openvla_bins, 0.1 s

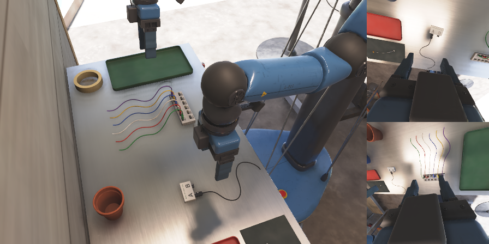R -97 -198 807, -3 81 59, -34 -56 75, 54. L 68 83 658, 1 65 76, -32 -72 61, 72. Camera 729, 0 -65 -76

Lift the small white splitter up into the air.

138 138 115 115 129 131 71 116 128 130 128 130 131 195
